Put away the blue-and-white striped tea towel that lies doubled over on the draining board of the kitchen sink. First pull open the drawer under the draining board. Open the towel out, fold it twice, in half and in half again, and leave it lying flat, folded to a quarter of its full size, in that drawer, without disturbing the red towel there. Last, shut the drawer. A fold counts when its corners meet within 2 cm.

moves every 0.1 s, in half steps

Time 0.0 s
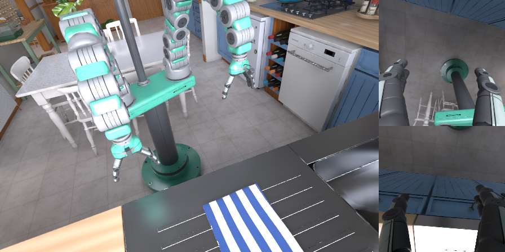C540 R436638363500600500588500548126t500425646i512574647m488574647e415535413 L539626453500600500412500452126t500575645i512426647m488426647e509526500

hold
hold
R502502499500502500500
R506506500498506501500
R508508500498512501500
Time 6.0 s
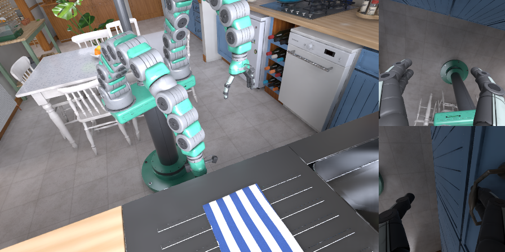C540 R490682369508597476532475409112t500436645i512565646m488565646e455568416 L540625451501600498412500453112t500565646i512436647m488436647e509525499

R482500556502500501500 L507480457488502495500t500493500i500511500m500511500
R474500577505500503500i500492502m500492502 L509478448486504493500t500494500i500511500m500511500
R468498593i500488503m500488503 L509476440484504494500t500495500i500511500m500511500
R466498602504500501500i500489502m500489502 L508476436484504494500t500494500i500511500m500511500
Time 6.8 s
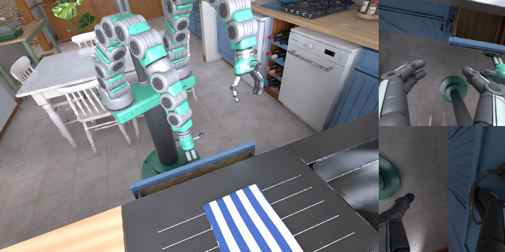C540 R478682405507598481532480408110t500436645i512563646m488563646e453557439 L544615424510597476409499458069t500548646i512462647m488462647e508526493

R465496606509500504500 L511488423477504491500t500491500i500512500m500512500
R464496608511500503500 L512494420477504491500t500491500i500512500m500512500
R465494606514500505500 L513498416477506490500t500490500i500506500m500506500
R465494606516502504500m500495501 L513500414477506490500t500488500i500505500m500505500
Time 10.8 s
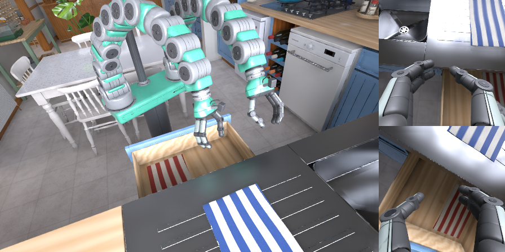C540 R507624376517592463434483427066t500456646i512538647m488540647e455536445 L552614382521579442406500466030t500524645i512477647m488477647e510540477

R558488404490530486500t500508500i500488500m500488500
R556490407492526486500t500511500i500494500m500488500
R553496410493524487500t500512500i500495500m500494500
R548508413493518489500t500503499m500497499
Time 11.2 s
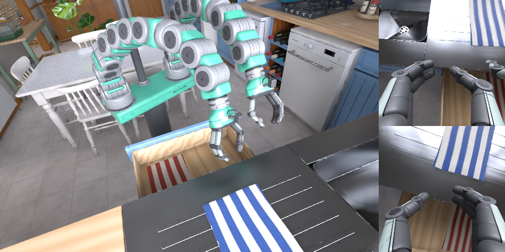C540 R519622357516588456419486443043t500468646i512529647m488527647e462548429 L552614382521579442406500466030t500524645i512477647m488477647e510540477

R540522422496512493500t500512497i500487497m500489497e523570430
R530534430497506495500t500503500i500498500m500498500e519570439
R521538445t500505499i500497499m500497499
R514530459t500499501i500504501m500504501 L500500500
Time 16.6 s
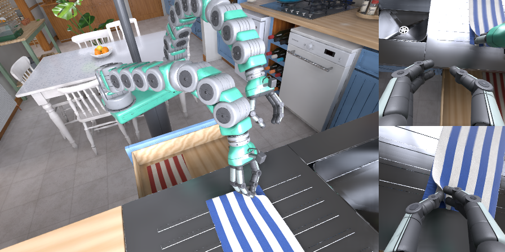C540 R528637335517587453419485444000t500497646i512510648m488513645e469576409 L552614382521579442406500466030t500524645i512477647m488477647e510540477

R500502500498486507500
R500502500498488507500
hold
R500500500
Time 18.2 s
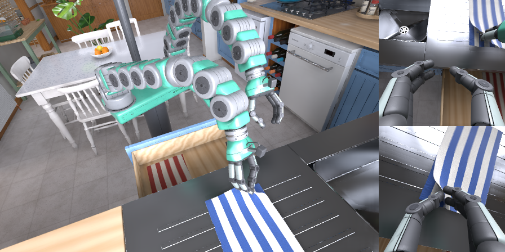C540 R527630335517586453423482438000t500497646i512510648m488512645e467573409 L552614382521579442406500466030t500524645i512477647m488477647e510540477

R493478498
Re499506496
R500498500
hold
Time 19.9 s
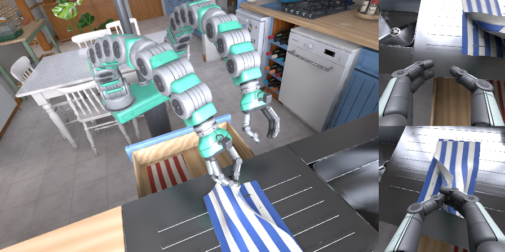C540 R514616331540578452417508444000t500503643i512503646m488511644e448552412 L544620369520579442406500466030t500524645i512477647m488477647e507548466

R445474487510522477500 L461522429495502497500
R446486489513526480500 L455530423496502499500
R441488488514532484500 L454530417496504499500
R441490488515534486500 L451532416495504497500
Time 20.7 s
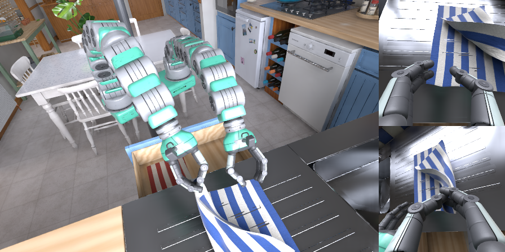C540 R492612326539578451408535483000t500504643i512503646m488510643e435542413 L528630338519576438405500470030t500524645i512477647m488477647e499576443

R489496499 L490508484
R496498499502502499500
hold
hold
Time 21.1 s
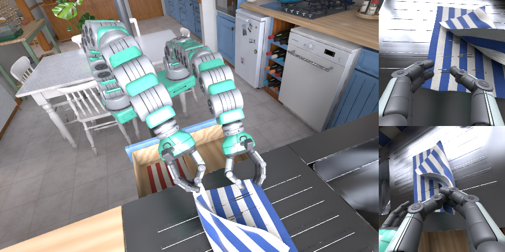C540 R492612326538579451408536485000t500504643i512503646m488510643e434541413 L527631337519576438405500470030t500524645i512477647m488477647e498579442

R502500499
L500500500
L500504500
L500514500
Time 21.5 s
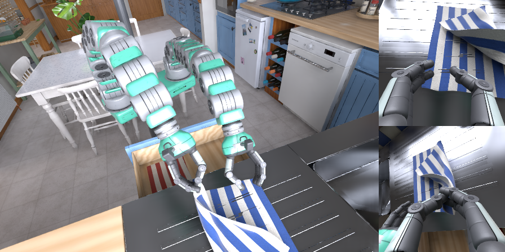C540 R492612326538579451408535485000t500504643i512503646m488510643e434541412 L527631337519576438405500470030t500524645i512477647m488477647e498579442

L500522500502500501500
L500528500
R499500502 L501524504502500499500
R497504505502504499500 L502516508504500501500
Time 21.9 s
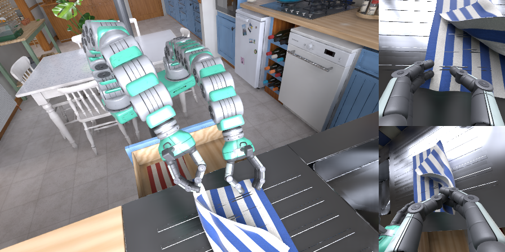C540 R491612326538579451408536486000t500504643i512503646m488510643e434541413 L527637337519577439405500470029t500524645i512477647m488477647e498581441

R491512515507510496500 L506504517507500502500
R484526527513516495500 L513504534511498503500
R480536536519522495500 L520502546514496505500
R478542543523526494500 L522502554516494504500m500498501
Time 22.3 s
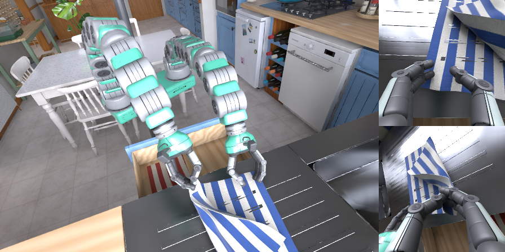C540 R488618332535582455408540502000t500504643i512503646m488510643e434541415 L530637345518582445405500469029t500524645i512477647m488478646e500577444

R476544543523528494500 L523504556514494505500m500498500
R476544541521528494500 L523502556511494503500m500497501
R476544543521528494500 L523502558509494504500m500496501
R474542544521530494500 L521504557509496504500m500496501
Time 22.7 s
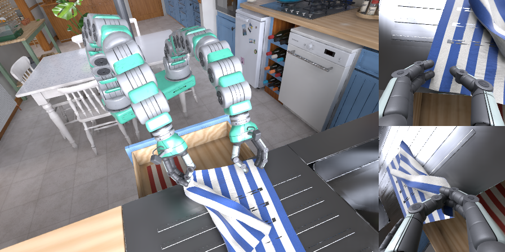C540 R482628342530587462413542527000t500504643i512503646m488509643e435540419 L534637357518586452406500465029t500524645i512477647m488479646e502567449

R479536538520528497500 L519504551507496504500
R485528529516520498500 L516502537507496502500m500495502
R488518518510512499500 L508504525
R494508508
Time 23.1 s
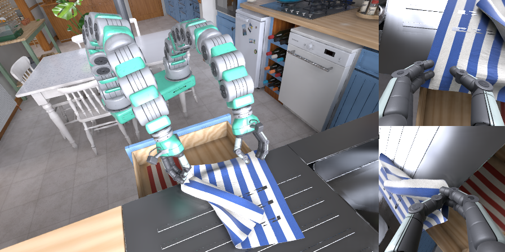C540 R479633347527590466419540542000t500504643i512503646m488509643e435541420 L537637365518588456407500463029t500524645i512477647m488478646e503562454

Lm500496502
Lm500495502
hold
Lt500501500i500499500m500494502
L502498499499504498500t500507500i500493500m500487501
L502492499501508496500t500512500i500488500m500479501
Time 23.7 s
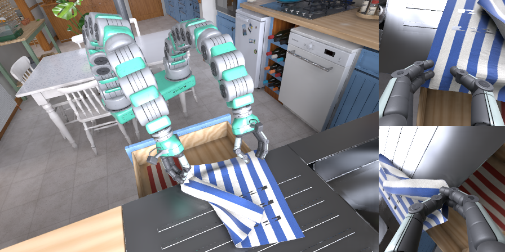C540 R479633347526590467418539542000t500504643i512503646m488509643e435541420 L537637365518588456407501464032t500525645i512476647m488476647e503561454

L502484499501518489500t500517500i500483500m500472499
L501480502503530481500t500518500i500482500m500479499
L503482510504538474500t500516500i500483500m500488499
L504488515505544470500t500511500m500497500
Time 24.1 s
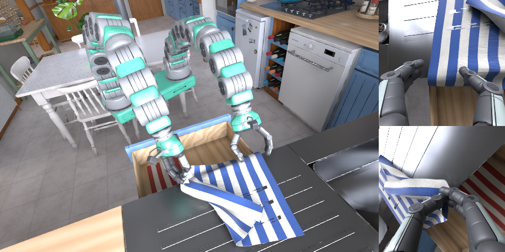C540 R479633347526590467418539542000t500504643i512503646m488509643e435541420 L537633366521586454402514483075t500545646i512456647m488450646e502558456

L504498522506550467500
L504506522507552465500
R500500500500502500500 L504504522507550465500
L504506522507550465500
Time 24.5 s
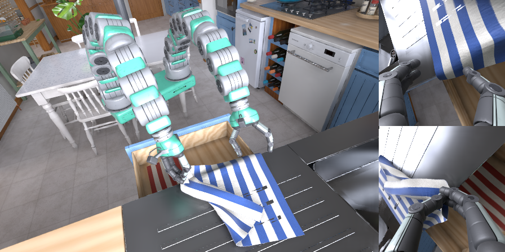C540 R479633347526591466419539543000t500504643i512503646m488509643e435541421 L538633370524583450410538520084t500551646i512450647m488450647e500554461

L506510521507550465500
L505512519506550467500
L504518514506550467500
L505528505506550467500
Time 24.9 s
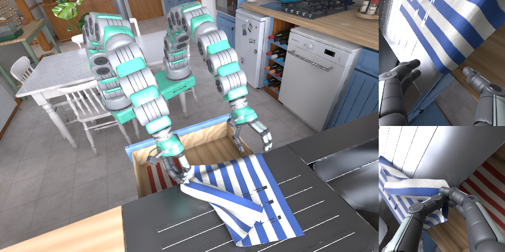C540 R479633347526590466419539543000t500504643i512503646m488509643e435541421 L539636374525580445435556552084t500551646i512450647m488450647e500552465

L506534498507546469500
L503538495507540471500
L501532496505530478500
L503522495502520485500
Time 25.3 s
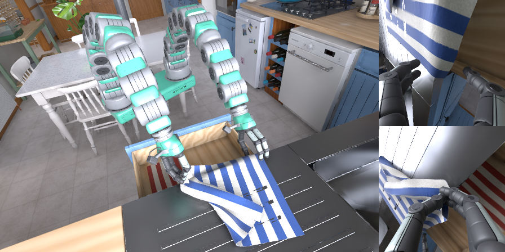C540 R479633347526590466419539543000t500504643i512503646m488509643e435541421 L540644373524577441466563570084t500551646i512450647m488450647e503557465

L503510497500510494500
L499504498499504498500
hold
hold
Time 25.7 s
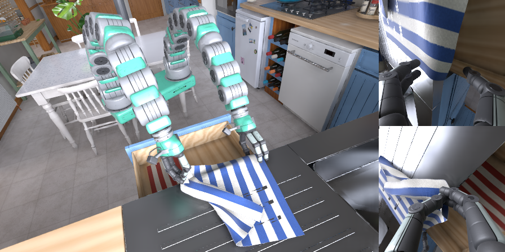C540 R479633347526590466419539543000t500504643i512503646m488509643e435541421 L540645373524577440471564571084t500551646i512450647m488450647e504558464

L499498490500500500500t500497500i500501500m500501500
L498500478t500493500i500504500m500505500
L500500475
L503500481t500497500i500504500m500505500
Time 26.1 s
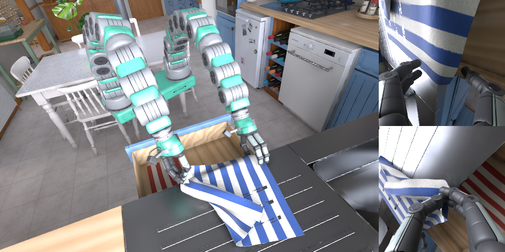C540 R479633347526590466419539543000t500504643i512503646m488509643e435541421 L540645370524577441471564571076t500546646i512453647m488453647e504559462

L506496482i500505500m500505500
L506496484m500505500
L502496491t500499500i500505500m500505500
L500496500t500497500i500505500m500505500
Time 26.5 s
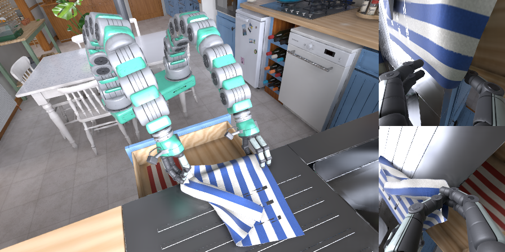C540 R479633347526590466419539543000t500504643i512503646m488509643e435541421 L541644366524577440471564571070t500545646i512457647m488458647e504561460

L499494504t500496500i500505500m500505500
L499496504t500495500i500505500m500505500
L497496505t500495500i500505500m500505500
L498496507t500495500i500505500m500505500
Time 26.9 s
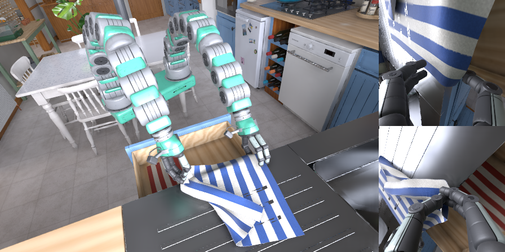C540 R479633347526590466419539543000t500504643i512503646m488509643e435541421 L541643367524577440471564571060t500540646i512463647m488464647e504560461

L500496506t500495500i500505500m500505500
L499496504t500495500i500505500m500505500
L499494504t500495500i500505500m500505500
L499494504t500495500i500505500m500505500
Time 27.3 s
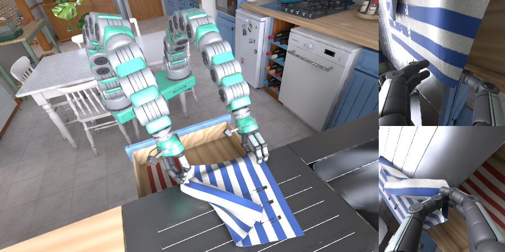C540 R479633347526590466419539543000t500504643i512503646m488509643e435541421 L540642369524577440471564571048t500535646i512469647m488469647e504558462

L499496504t500495500i500506500m500505500
L497496505t500495500i500506500m500505500
L497496505t500495500i500506500m500505500
L499496504t500495500i500506500m500505500
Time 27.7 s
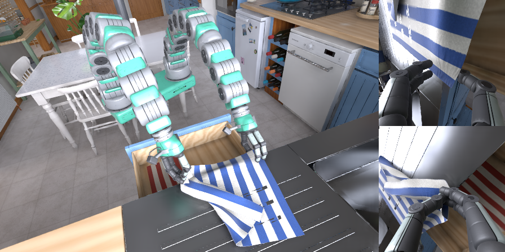C540 R479633347526590466419539543000t500504643i512503646m488509643e435541421 L540641370524577440471564571037t500529646i512475647m488475647e503557463

L499494504t500495500i500506500m500505500
L499494504t500495500i500506500m500505500
L497494505t500495500i500506500m500505500
L497496505t500495500i500506500m500505500
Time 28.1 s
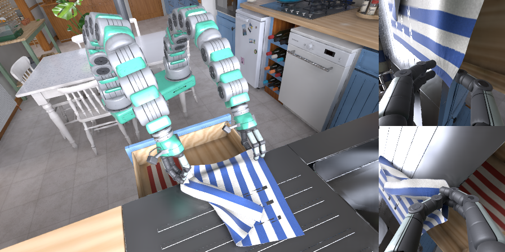C540 R479633347526590466419539543000t500504643i512503646m488509643e435541421 L540640371524577440471564571024t500523646i512482647m488481647e503556464

L500496506t500495500i500506500m500505500
L500496506t500495500i500506500m500505500
L497494505t500495500i500506500m500505500
L497496505t500495500i500506500m500505500
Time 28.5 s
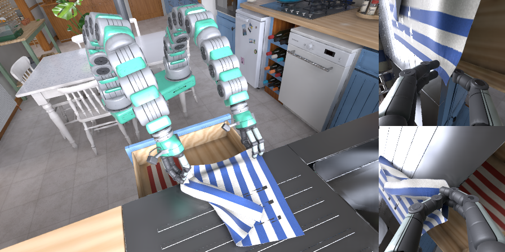C540 R479633347526590466419539543000t500504643i512503646m488509643e435541421 L539639372524577440471564571012t500517646i512489647m488486647e503555465

Lt500495500i500506500m500505500
Lt500495500i500506500m500505500
Lt500495500i500506500m500505500
Lt500495500i500507499m500505500
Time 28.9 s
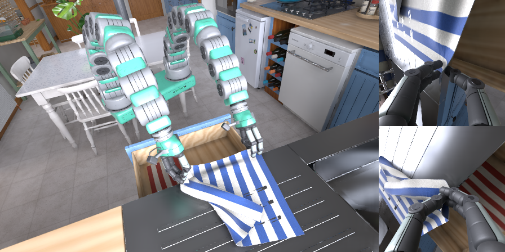C540 R479633347526590466419539543000t500504643i512503646m488509643e435541421 L539639372524577440471564571002t500512646i512494648m488492647e503554465

L500496500t500494500m500505500
L500490500t500493500m500506500
L500474500t500492499m500506500
L500462500t500496498m500502499
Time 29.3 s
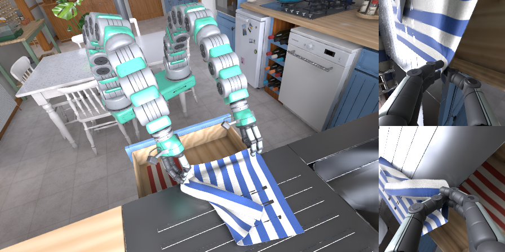C540 R479633347526590466419539543000t500504643i512503646m488509643e435541421 L539637372524577440471564571000t500509647i512496648m488495648e502553466

L500472500t500486493i500511495m500511495
Lt500477487i500519490m500518490
Lt500471482i500523487m500523487
hold
L500500500
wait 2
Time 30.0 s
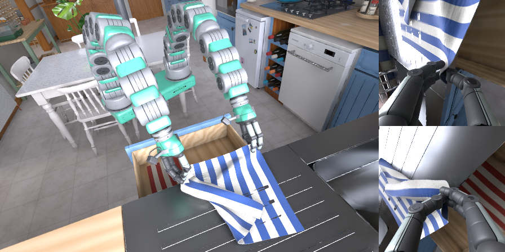C540 R479633347526590466419539543000t500504643i512503646m488509643e435541421 L539633372524577440471564571000t500506646i512498647m488498647e502551467

R502492499499500498500 L506494498
R506482498497498497500 L515484496
R512466497495498497500 L530466490500498500500
R517450495493498496500 L544448485500496500500
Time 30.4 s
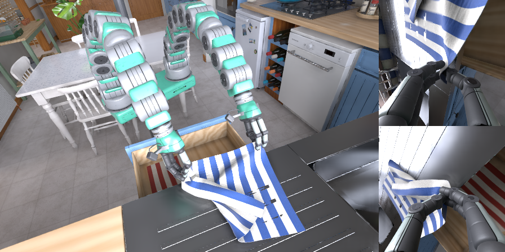C540 R481628347528589464419542541000t500504643i512503646m488509643e435539422 L544628371524577441471564571000t500506646i512498647m488498647e504551467

R521434486490500492500 L548432479498494499500
R521422478489500488500 L548420469491494496500
R518414466486500487500 L538416461486496495500
R518410456484500488500 L530412455482498492500
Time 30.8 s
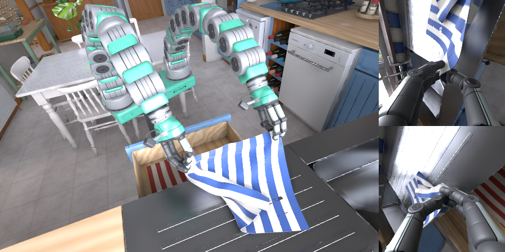C540 R485610341535583456423552537000t500504643i512503646m488509643e433534424 L553610364528572437470569566000t500506646i512498647m488498647e508549465

R514412451482502488500 L521414453481500490500
R512412449482502488500 L520412451479500489500
R511412448484502488500 L519416452477500490500
R512416449484504486500 L519414452475500490500
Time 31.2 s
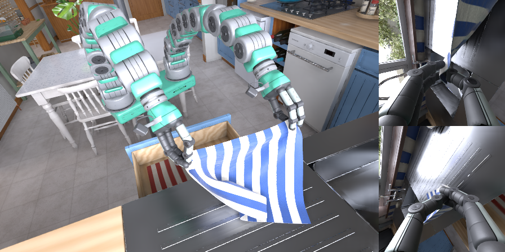C540 R488591330541574447428562531000t500505643i512503646m488509644e430530422 L558591353533559427476580554000t500506646i512498647m488498647e508550462

R513424453484502488500t500518487 L517424454474500488500
R513428455485502489500 L518432456470500487500
R509438456485502489500 L516442459467500486500
R512440458485502489500m500488495 L515444461467500486500
